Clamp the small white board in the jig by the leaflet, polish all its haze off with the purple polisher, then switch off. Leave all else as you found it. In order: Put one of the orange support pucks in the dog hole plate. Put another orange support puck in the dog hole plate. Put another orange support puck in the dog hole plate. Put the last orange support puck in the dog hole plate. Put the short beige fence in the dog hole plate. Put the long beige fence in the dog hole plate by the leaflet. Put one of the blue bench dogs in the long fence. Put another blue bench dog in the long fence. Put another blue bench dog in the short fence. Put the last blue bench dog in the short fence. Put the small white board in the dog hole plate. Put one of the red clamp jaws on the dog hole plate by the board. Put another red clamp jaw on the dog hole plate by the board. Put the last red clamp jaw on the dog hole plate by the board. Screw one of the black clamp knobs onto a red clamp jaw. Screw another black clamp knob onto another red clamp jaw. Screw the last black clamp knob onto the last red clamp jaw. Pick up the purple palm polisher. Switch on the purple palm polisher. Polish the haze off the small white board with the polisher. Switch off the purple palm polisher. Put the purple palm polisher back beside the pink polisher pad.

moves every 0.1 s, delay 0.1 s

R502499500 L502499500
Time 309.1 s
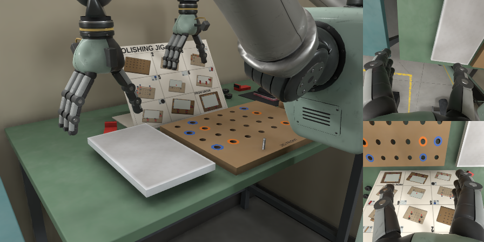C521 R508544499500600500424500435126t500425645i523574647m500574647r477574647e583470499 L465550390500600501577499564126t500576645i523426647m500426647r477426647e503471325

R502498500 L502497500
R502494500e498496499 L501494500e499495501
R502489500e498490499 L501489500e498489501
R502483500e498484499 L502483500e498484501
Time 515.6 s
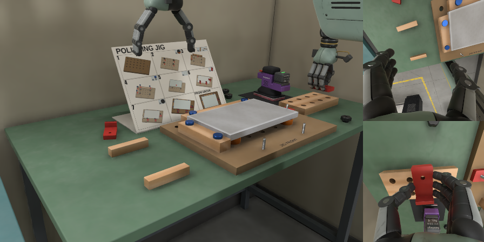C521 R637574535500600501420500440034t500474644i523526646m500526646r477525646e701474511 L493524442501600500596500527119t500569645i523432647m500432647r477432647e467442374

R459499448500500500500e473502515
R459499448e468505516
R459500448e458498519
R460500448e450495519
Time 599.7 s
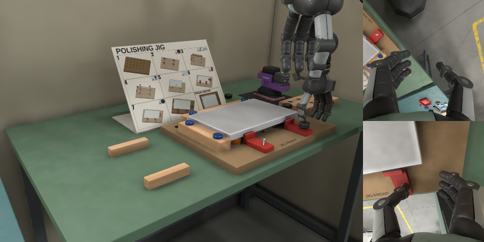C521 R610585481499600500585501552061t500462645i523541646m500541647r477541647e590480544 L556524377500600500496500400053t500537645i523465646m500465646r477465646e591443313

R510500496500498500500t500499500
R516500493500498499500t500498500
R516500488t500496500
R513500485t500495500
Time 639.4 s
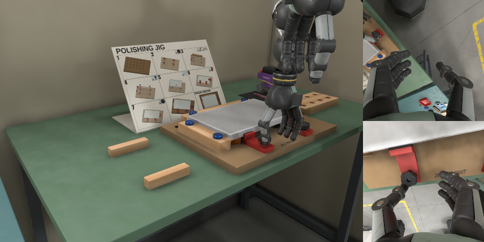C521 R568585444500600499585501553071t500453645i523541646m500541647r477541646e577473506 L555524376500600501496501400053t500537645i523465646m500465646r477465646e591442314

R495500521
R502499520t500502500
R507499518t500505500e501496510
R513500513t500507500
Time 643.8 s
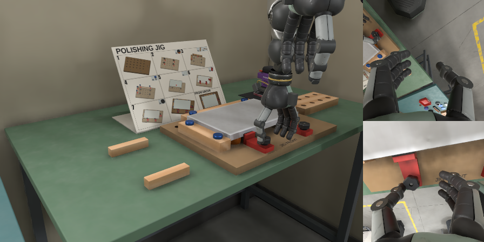C521 R567585446500600500584500554073t500451645i523541646m500541647r477541646e577472508 L555524376500600501496501400053t500537645i523465646m500465646r477465646e591442314

R509500519t500508500
R515500513t500510500
R519500507t500512500
R521500500t500513499
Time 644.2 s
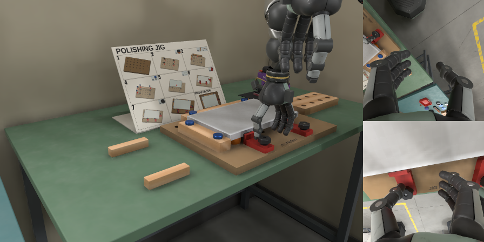C521 R570585453500600501586500552072t500452645i523541646m500541647r477541646e578472513 L555524377500600500496500400053t500537645i523465646m500465646r477465646e591442313

R522500493t500512499
R518500486t500507499
R513500485t500502500
R506500486t500497500
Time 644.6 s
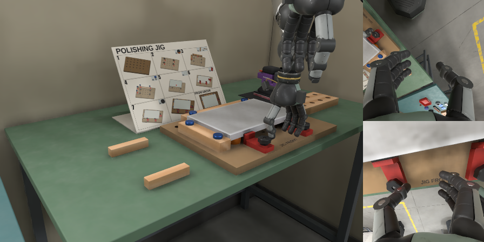C521 R577586448500600500585500553060t500464644i523541646m500541647r477541646e577473510 L556524376500600501496501400053t500537645i523465646m500465646r477465646e591442313

R501500486t500495501
R496500488t500494501
R492499490
R489499495
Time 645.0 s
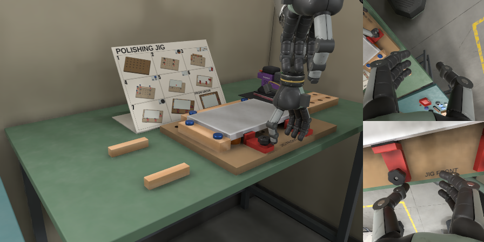C521 R575586443500600500585499553065t500459645i523541646m500541647r477541646e577474505 L555524377500600500496500400053t500537645i523465646m500465646r477465646e591442314

R487499499
R486499506
R486499511
R489500518t500499499
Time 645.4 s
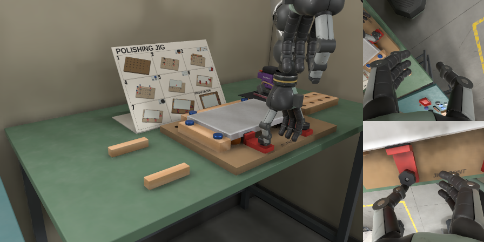C521 R569586443500600500584500554069t500455645i523541646m500541647r477541646e577474505 L556524376500600501496501400053t500537645i523465646m500465646r477465646e591442313

R494500523
R501500523
R508500520t500508500
R515499514t500510500e501497508
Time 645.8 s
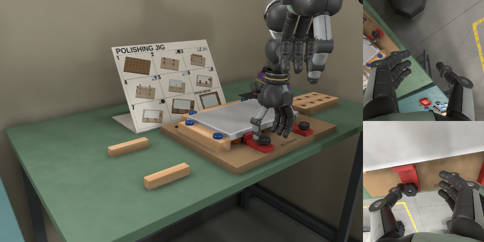C521 R567586450500600500585500553074t500449644i523541646m500541647r477541646e577473512 L555524377500600500496500400053t500537645i523465646m500465646r477465646e590442314

R517499508t500505500i500498500m500498499r500498500
R510500503t500506500i500499500r500499500
R499500499t500512500i500495500m500495500r500495500
R490500495t500521498i500490499m500491499r500490499
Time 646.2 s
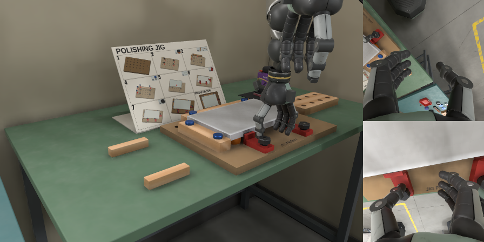C521 R569586453500600500585500552067t500455644i523539646m500539646r477539646e578472513 L556524377500600500496500400053t500537645i523465646m500465646r477465646e591442313

R484500490t500522497i500487499m500489499r500487499
R484500484t500525495i500484498m500485498r500484498
R488499480t500519495i500485498m500485498r500485498
R497499477t500515496i500487498m500485498r500487498
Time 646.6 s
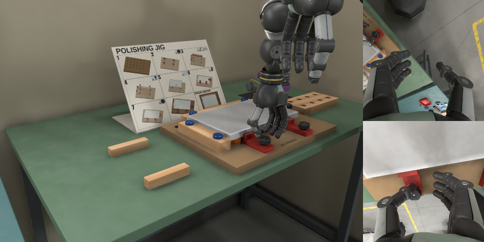C521 R562586448500600501585499552025t500482641i523523645m500524645r477523645e577473507 L555524377500600500496500400053t500537645i523465646m500465646r477465646e591442313

R505497475t500508498i500493499m500491499r500493499
R510492479t500502500i500499500m500498500r500499500
R513488486499495499500t500495502i500506502m500506502r500504501
R511489492499477499500t500492503i500510503m500507502r500508502
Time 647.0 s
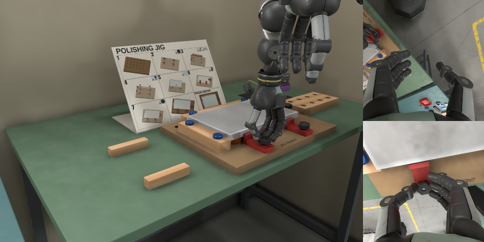C521 R562584442500600501584499554026t500479642i523518644m500523646r477519644e576472502 L555524377500600500496500400053t500537645i523465646m500465646r477465646e591442313

R506495498500458500500t500491503m500505501r500508502
R500499503500449500500m500504501e500483490
R499500503500448499500t500496501
R499500503500447500500
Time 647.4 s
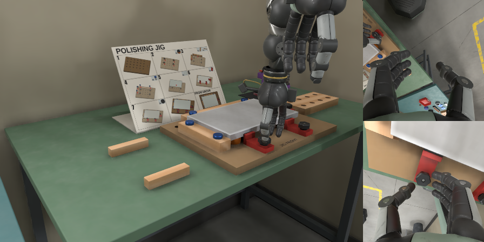C521 R563583441500600501530499595037t500472645i523526647m500527647r477526646e576465498 L556524376500600501496501400053t500537645i523465646m500465646r477465646e591442313

R500499501500448500500i500501500e500491495
R501499500500447500500e500499498
R502500500500452500500e500501499
R501505501500470500500
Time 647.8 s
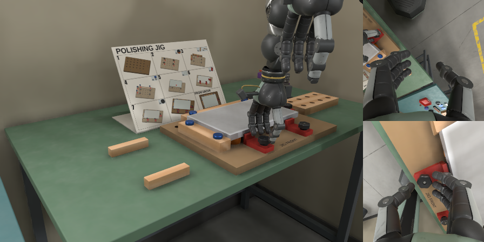C521 R563583441500600500450500587038t500471645i523527647m500527647r477526646e576463497 L556524377500600501496501400053t500537645i523465646m500465646r477465646e591442313

R500509501500489500500t500502500i500498500m500498500r500499500e499512501
R501508501t500506500i500494500m500495500r500495500
Rt500509500i500491500m500491500r500492500
Rt500511500i500489500m500499500r500489500
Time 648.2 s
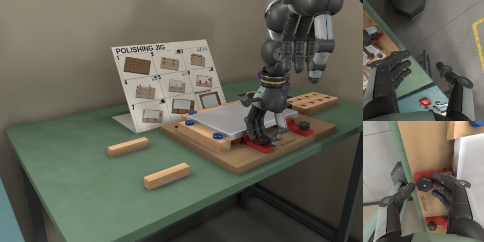C521 R562586441500600501447500585031t500475645i523522647m500524647r477523646e576466497 L555524377500600500496500400053t500537645i523465646m500465646r477465646e591442314

Ri500493500m500499500
Rt500506497i500499498m500495498r500500499
Rt500513493i500496497m500487496r500497497
Rt500522488i500492495m500482494r500493496
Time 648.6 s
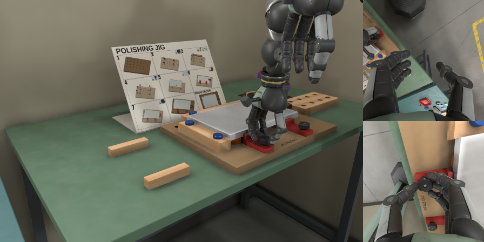C521 R562586441500600501447499585026t500481644i523516645m500525647r477517645e576466497 L556524376500600501496501400053t500537645i523465646m500465646r477465646e591442313

Rm500482494
Rt500522490i500492498m500479494r500492498
Rm500478493
Rm500477493
